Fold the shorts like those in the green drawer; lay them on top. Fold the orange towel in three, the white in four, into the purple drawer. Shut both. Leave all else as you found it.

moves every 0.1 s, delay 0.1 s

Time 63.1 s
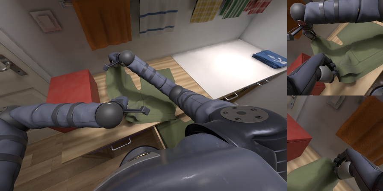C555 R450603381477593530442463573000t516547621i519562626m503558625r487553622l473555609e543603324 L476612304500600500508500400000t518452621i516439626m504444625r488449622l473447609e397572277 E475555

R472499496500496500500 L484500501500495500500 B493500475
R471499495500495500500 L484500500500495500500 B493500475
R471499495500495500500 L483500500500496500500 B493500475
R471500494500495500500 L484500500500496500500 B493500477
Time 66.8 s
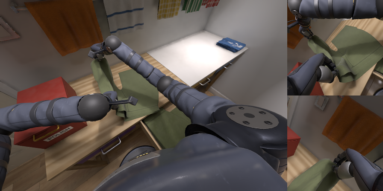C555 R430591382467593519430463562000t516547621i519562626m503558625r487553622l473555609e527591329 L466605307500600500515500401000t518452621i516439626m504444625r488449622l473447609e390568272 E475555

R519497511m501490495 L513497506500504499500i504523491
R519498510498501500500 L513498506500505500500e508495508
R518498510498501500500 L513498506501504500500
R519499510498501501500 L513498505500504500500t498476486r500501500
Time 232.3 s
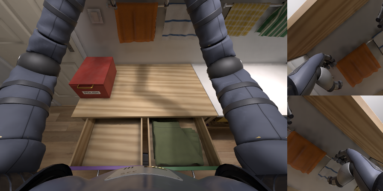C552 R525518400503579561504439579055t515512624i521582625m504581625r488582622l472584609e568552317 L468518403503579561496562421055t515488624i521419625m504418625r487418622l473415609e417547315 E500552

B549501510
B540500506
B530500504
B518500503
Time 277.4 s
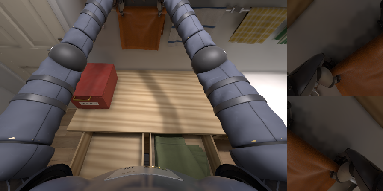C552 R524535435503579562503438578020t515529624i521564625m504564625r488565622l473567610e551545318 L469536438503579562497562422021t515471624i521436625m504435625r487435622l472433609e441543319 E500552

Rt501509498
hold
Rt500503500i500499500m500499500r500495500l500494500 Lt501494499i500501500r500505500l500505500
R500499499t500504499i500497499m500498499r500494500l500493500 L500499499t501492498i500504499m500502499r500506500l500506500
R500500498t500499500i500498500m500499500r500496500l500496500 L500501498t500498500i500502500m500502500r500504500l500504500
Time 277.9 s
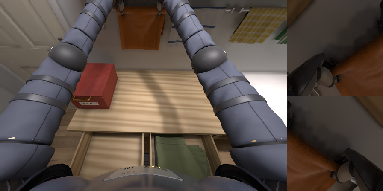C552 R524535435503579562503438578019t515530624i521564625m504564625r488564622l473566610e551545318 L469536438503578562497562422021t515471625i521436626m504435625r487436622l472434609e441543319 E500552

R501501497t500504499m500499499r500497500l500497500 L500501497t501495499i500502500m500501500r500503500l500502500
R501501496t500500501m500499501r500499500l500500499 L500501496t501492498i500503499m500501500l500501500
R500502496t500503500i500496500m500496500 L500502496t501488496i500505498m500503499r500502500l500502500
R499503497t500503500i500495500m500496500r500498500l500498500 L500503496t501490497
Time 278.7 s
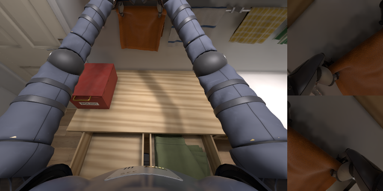C552 R524536432503579562503438579009t515533624i521557625m504558625r488557622l473559609e554549318 L469537435503579562497562421006t516461622i521442624m504439624r488442622l472440609e436547319 E500552

R500502496t500504499i500499500m500500499r500501500l500501500 L500502496m500501500
R500503496t500497501i500504501m500504501r500507500l499505500 L500503496t500497499
R500503495t500494501i500506500m500506501r500508499l500506500 L500503496t500501500i499500500m500499500r500498500l500498500
R500503495t499491501i500507500m500507501r500508499 L500502496t499508502i500495501m500496501r500493500l500497500
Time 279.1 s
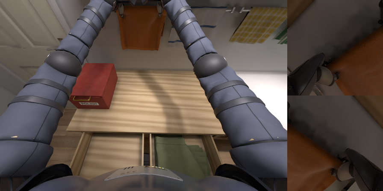C552 R524537431503579562503438579008t515536624i521559626m504559625r488557622l472561610e555551318 L469539433503579562497562421006t516461622i521442624m504440624r488443622l472441609e433548319 E500552

R500503495i500505499r500506500l500504499 L500502495t499510502i500493501m500495501r500491500l500494500
R500502495t500496500l500504499 L500501495t499510502i500494501m500496501
R500499496t500499500i500501499l501503499 L500499496i500496500l500495500
R500496496t500499500m500501500r500502500 L500497496i500498500m500498500r500498500l501496500
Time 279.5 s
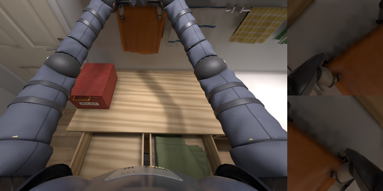C552 R523539429503579561503439579024t515528624i521568625m504565626r488565622l472570609e557553318 L469539432503579561496561421020t515470624i521434626m504435625r487435622l472433609e432550318 E500552

R500494496l501500499 L500495495m500499500l501496499
R500494496 L500494495m500499500
R499494495 L500494496l500499500
R499494495t500499500i500499500m500501500r500501500 L500494496t500501500m500499500r500499500l499501500
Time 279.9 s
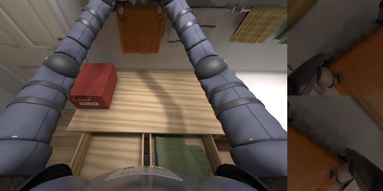C552 R524538428503579561503439579025t515527624i521569625m504566626r488567622l473572609e557553318 L469538431503579561497561421025t515473625i521431626m504434625r487433622l473429609e431550318 E500552

R499493495l500498500 L500494496i500501499
R499493495t500499500 L500494496m500499500r500499500l500501500
R499493495l500497501 L500493495
R499494495t500499500i500498500m500501499r500500499 L500493495t500501500i500499500m500499500r500499500l500500501
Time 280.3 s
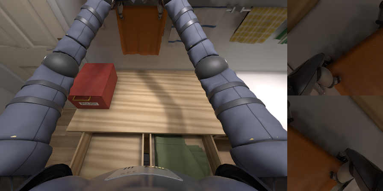C552 R523536428503579561503439579027t515526624i521570625m504567626r488569622l473573609e557552317 L469537430503579561497561421026t515473625i521432625m504433625r487432622l472429609e430549318 E500552

R499493495 L500493495
R499493495i500497500l500497500 L500493496
R499492495r500498499 L500493496i500501500
R499492495i499496500r500496499 L500493496
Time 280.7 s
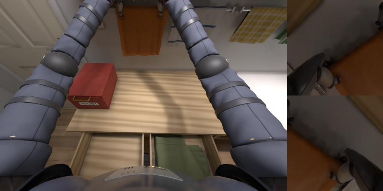C552 R524535427503579561503439579029t515526624i521570626m504569625r487572622l473571609e557552317 L469535429503579561497561421028t514474625i521431625m504432626r487431622l472429610e430548318 E500552

R499492495 L500493496l500500499
R499493495i499496499m501498500r500495499l500501500 L500493497r500501499
Ri500496499m501497500
hold
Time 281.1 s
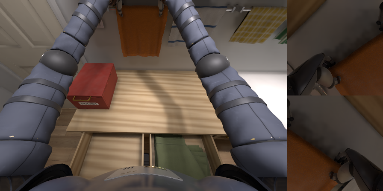C552 R524533427503579561503439579029t515526624i520569626m504571626r487571622l473569609e557551317 L469533429503579561497561421029t514474625i521431625m504431626r487430622l472429609e431547318 E500552

Ri500495499m500496499r500495499 Li500502500r500502499
Ri500495499 Lm501501499
Rm500496498
Ri500495498r501495499 Lm500502499
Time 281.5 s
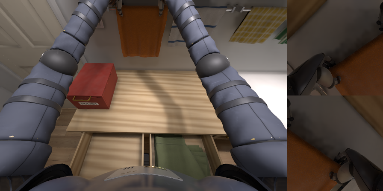C552 R524533427503579561503439579029t515526624i521569626m504570626r487570622l473570609e557551317 L469532429503579561497561421028t514474625i521431625m504431626r487430621l472429609e431547318 E500552

Rm500495498 Lr501502500
Ri501495498
Rr500495499 Lr501503500
Ri500494499m500495498 Lr500503500
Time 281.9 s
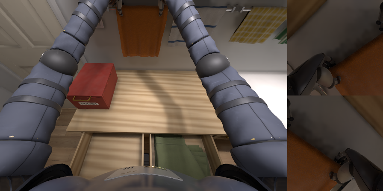C552 R524533427503579561503439579029t515526624i521569625m504570626r488570621l473570609e557551317 L469532429503579561497561421028t514474625i521432625m504431625r488430621l472429609e431547318 E500552

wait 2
Rm500494498r500495499
hold
Rr501495499
R499498496t500501500i500497500m500497499r501497500l500497500 Lt501499500m500501500r500504499l500503500
Rt501506499r500498500l500495500 L500498497t501494499i500503500r500506500l500506500
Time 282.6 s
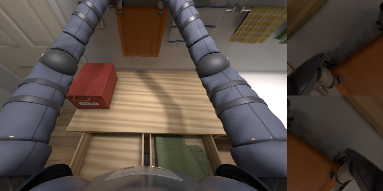C552 R524532427503579561503438579028t515526624i521569625m504569625r487569622l473570609e557550317 L469532429503579561497561421028t514474625i521432625m504431625r488431622l472429609e431547318 E500552

R499497497t501511498i500495499 L500498498t501489498i500505499m500503499
R499497498t501513497i499493498m500495499r500497499l500497500 L500497499t501486496i500507498m500504498
R499497499i499492498l500498500 L500497499i500507498m500504499r500504498l500502500
R499497499t501507498m500495499l500498500 L500497499r500505498
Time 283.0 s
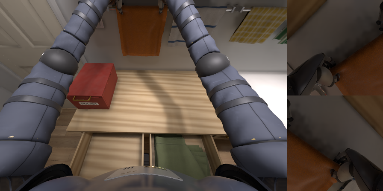C552 R524532427503579561503439579019t515534623i521567625m504568625r487568622l473566609e556550317 L469532430503579561497561421017t516466623i521434625m504433624r488434623l472435609e431546318 E500552

R500496499 L500496499m500503500
R500496500m501496499 L500495500r500503499
R500496500t501508498i500494499m501496499l500499500 L500495500i500505499l500501500
R500496500i500494499 Lt501491498
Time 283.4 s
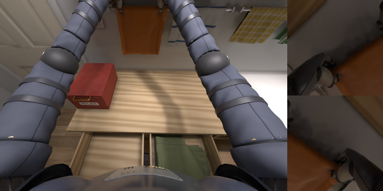C552 R523532428503579561503439579019t515532623i521565625m504566625r488567621l473564609e556549318 L469532430503579561497561421017t515468623i521437624m504435625r487435622l473436609e432546318 E500552

Rt501510497m500496499r500499500l500499500 L500497500
R500497500t501512497l500499500 L500497500m500501499
Ri500495499 Lt501488497i499504499m500502499l500501500
R500497500r500499500l500499500 L500497499
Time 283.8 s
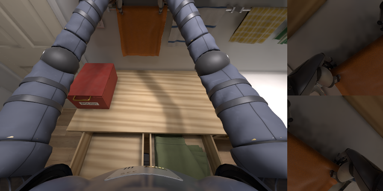C552 R523531428503579561503439579019t515530624i521564625m504565625r488566621l473563609e555548318 L469532431503579561497561421018t516470624i521438624m504436624r487436621l473437609e433545318 E500552

R500497499i500495499m500497499 Lm500501500
R500496499i500495498m500496499l500499500 L500496498
R500496498t501514496r500499500 L500495497i500504499m500501500
R500495497i500495498 L500495497l500501500
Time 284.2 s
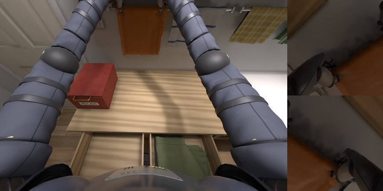C552 R523531428503579561503439579019t515530624i521563625m504564625r488566621l473562609e555548318 L469531431503579561497561421018t515470624i520438624m504437624r487436621l473438609e433545318 E500552

R500495497 L500494496
R500494496r500499500 Lt501486496
L500494496m500502500
R500494496 L500494495
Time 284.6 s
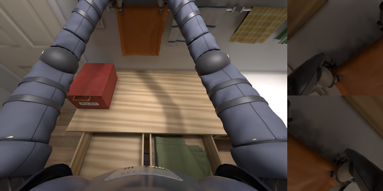C552 R523531428503579561503439579019t515529625i521563625m504564625r488565621l473561609e555548317 L469531430503579561497561421018t515471624i521438625m504437624r487436621l473438609e433545318 E500552

R500494496r500499500 L500493495
R500494495 Li500505499l500501500
R500495496 L501494496t501484496
R501497497r500499500
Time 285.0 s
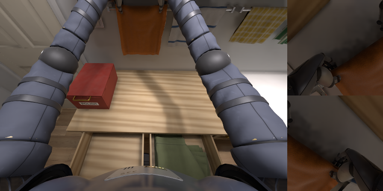C552 R523529427503579562503438579017t515529624i521561624m504562625r488564621l473561609e556548318 L469530430503579562497562421020t515472625i521438625m504437625r487436621l473439609e432545318 E500552

R501500500l500499500 L500497498
R501503502 Li500504499m500502500
R500504503i500498500r500499500 L499505504t501489497l500501500
R501503502 L499505503i500503499
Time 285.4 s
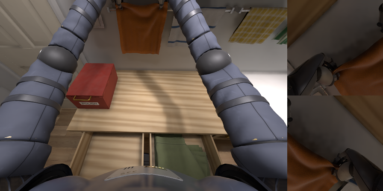C552 R523528427503578562503438578005t516540622i521559624m504561624r488563621l473561609e556547319 L469527429503578562497562422008t516463623i521442624m504439624r487437621l473439609e432544319 E500552

R501502501m500499500 L499505503m500501499
R501501501r500499500 L500505503i500504499m500502499l500502500
Rt500505499m500498500l499499500 L500504502t501492497
R500500501
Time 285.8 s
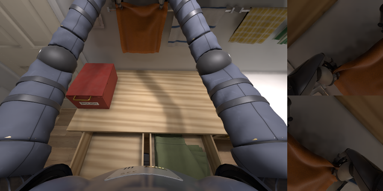C552 R523527426503579562503438579005t516540622i521559624m504561625r488562621l473561609e556548318 L469527428503578562497562422006t516462623i521442624m504441624r487437621l473441609e432544319 E500552

R500499500r500499500 L499504501
Ri500496499m500498499l500499500 L499503501
R500499500t500506498m500497499 L499503501
R500499499r500499500 L500502500
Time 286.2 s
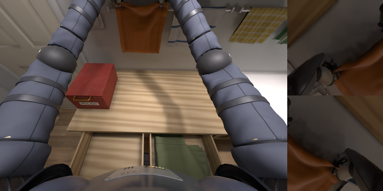C552 R523527426503579562503438579005t516540622i521559624m504561625r488561621l472559609e556547318 L469526428503578562497562422005t516461623i521441624m504441624r487437621l473442609e432544318 E500552

R500498499l500499500
R500498499 L500500499
R500497498r500499500 L500499498
R500497497 L500498498
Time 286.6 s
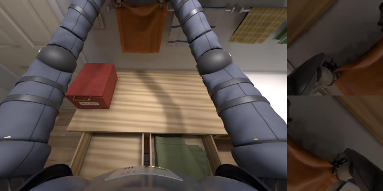C552 R523526425503579562503438579004t516540622i521559624m504560625r488560621l472558609e556547318 L469526427503579562497562421005t516461622i521441625m504441624r487437621l473442609e431544318 E500552

R500497497 L500498498
R500497498r500499500 L500497498
R500497498 L500497498
L500498498
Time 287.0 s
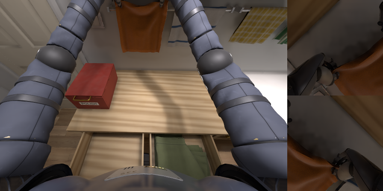C552 R524525424503579562503438579004t516540622i521559624m504560625r488559621l472558609e556547318 L469525427503579562497562421004t516460622i521441624m504441624r487437621l473442609e431544318 E500552

Rr500499500
hold
hold
Rr500499500
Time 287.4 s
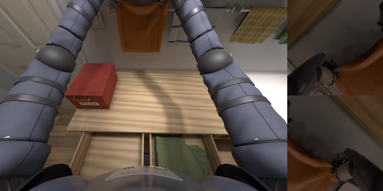C552 R523525424503579562503438579004t516540622i521559624m504560625r488558621l472558609e557547318 L469525426503579562497562421004t516460622i521441624m504441624r487437621l473442609e431544318 E500552

hold
hold
Rr500499500
hold
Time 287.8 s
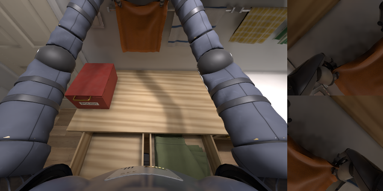C552 R523525424503579562503438579004t516540622i521559624m504560625r488557621l472558609e557547318 L469525426503579562497562421004t516460622i521441624m504441624r487437621l473442609e431544318 E500552

hold
Rr500499500
hold
hold
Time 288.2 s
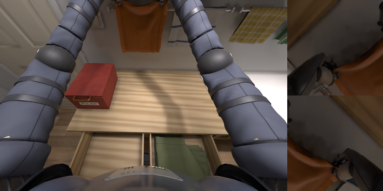C552 R523525424503579562503438579004t516540622i521559624m504560625r488556621l472558609e557547318 L469525426503579562497562421004t516460622i521441624m504441624r487437621l473442609e431544318 E500552

Rr500499500
R500499499t501509497i499494499m500497499r500498499 Lt501490497i499506498m500501500r500501500
R500497498t502520491i499488496m500494497r500497499 L499498499t502480491i499512495m500504498r500502500
R501496497t504527486i499484493m500492496r500496498 L499496498t503473486i499516493m501507497r500503499
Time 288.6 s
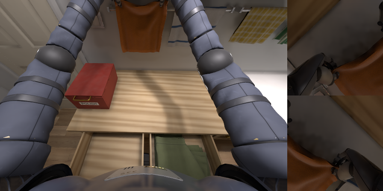C552 R523525424503579562503438579004t516541622i521559625m504560625r488555621l472558609e557547318 L469525426503579562497562421003t516459622i521441624m504441624r487437621l473442609e431544318 E500552

R501495497t504528485i499483493m500491496l500499500 L499494497t504473485i499517493r500503499
R501495497 L499495496t504473486r501503499
R501495496 L499495497l499501500
R501495496m501491497l500499500 L499496497m500506498
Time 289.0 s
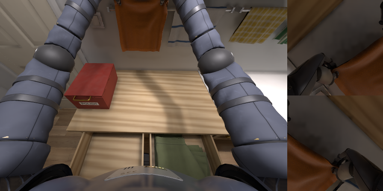C552 R524523423503579561503438579002t515542622i520559625m503559624r488552620l472557609e557546318 L468523425503579562497562421001t515458622i519441624m505443623r488441620l473442609e430543318 E500552

R501496496t504528486i500482493l500499500 L499495496t504473486i501518493m500507498r500501500
R501496495 L498496495i501519493l500501500
R501496494t504528485m501490496l500499500 L498496494t504472485m500507497
R501495494t504529485i500481492l500498500 L498496494r500501500l500502500
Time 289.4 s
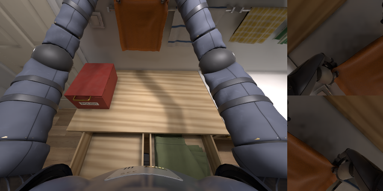C552 R524521421503579562503438579002t515542622i519559625m504559625r488552620l472557609e558546318 L468522424503579562497562421000t516457622i523442625m504443624r488442620l472443609e429543318 E500552

R501496494e505498500 L498495494i496519492m500508496
R501496494e507498499 L499496495m500508497
Re502500500 L499497496r500501500
Rt505529484i502480492
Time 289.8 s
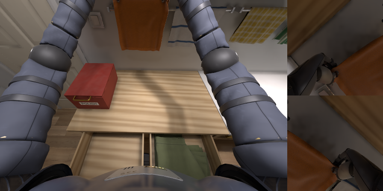C552 R524520419503579562503438579001t514543622i517559625m504559625r488552619l472555609e560546318 L468520421503579562497562421000t515456622i521442625m504443624r488443620l472445609e428543318 E500552

L498500500t505473485
Lm501508497
Rm501489496 Lr500501500
hold
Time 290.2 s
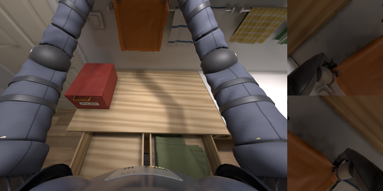C552 R524520419503579562503438579001t514542622i517559625m504559625r488552619l472555609e560546318 L468520421503579562497562421000t514456622i521442625m504444624r488443620l472445609e428543318 E500552

Lt505472485
hold
Lr500501500
Li499520492l500501500
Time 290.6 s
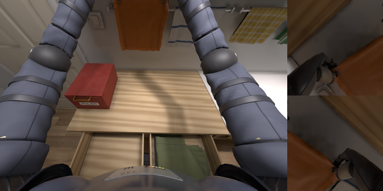C552 R524520419503579562503438579001t514542622i517559625m504558625r488552619l472555609e559546318 L468520421503579562497562421000t515456622i521441625m504443624r488444620l472445609e427543318 E500552

hold
Lm501509496
Lr500501500
Lt503471484
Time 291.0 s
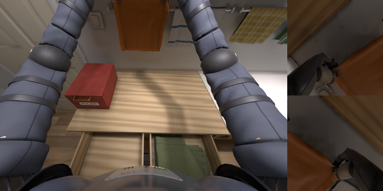C552 R524520419503579562503438579001t514542622i517559625m504558625r488552619l472555609e559546318 L467520421503579562497562421000t517456622i525442625m504443625r488445620l472446609e427543318 E500552

hold
hold
Lr500501500
hold
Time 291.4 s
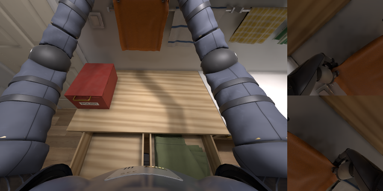C552 R524520419503579562503438579001t514542622i517559625m504558625r488552619l472555609e559546318 L467520421503579562497562421000t517456622i526442626m505443625r488446620l472446609e427543318 E500552

hold
Lr500501500
hold
hold
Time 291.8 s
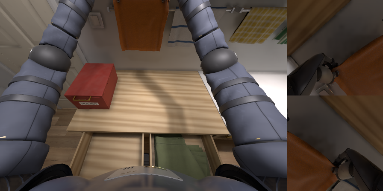C552 R524520419503579562503438579001t514542622i517559625m504558625r488552619l472555609e559546318 L467520421503579562497562421000t517456622i526442626m505443625r488447620l472446609e427543318 E500552

Lr500501500l500501500
hold
R501499499
R500498496 L501499496r500501500
R500497491 L503497491
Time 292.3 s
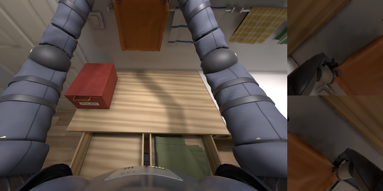C552 R524520418503579562503438579001t514542622i517559625m504558625r488552619l472555609e560546318 L467520421503579562497562421000t517456622i526442626m505443625r488448620l472447609e427543318 E500552

R500498492 L502497491
Lr500501500
R500500499
hold
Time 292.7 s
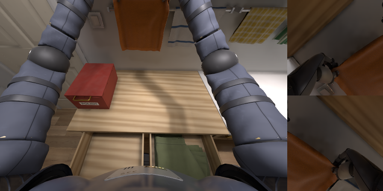C552 R524519416503579562503438579001t514542622i517559625m504558625r488552619l472555609e561547318 L468519419503579562497562421000t517456622i526442626m505443625r488449620l472447609e426544318 E500552

L501500500r500501500
R500499499 B499500500
B493500500
Lr500501500 B481500500
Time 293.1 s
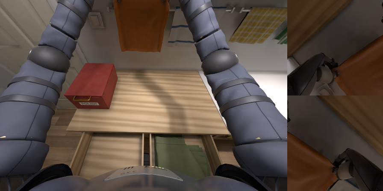C552 R524519416503579561503438579001t514542622i517559625m504558625r488552619l472555609e561547318 L468520419503579561497562421000t517456622i526442626m505443625r488450620l472447609e426544317 E500552

B468500500
Lr500502499 B457500500
B448500499
B440500499
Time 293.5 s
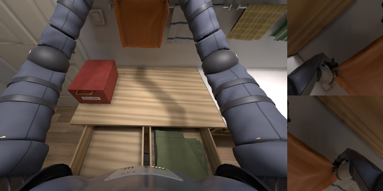C553 R524520415503579561503439579001t514542622i517559625m504558625r488552619l472555609e561547315 L468521418503579561497561421000t517456622i526442626m505443625r488450620l472447609e426544314 E500552

B436500499
Rl500499500 B434500500
B436500500
B440500500
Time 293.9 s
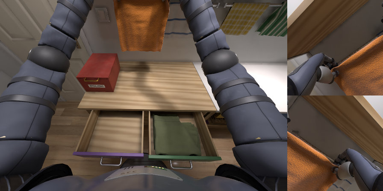C552 R524518416503578562503438578001t514542622i517559625m504558625r488552619l472554609e561547323 L468519419503578562497562422000t517456622i526442626m505443625r488451619l472447609e426544322 E500552

B446500500
B454500500
B465500500
B477500500
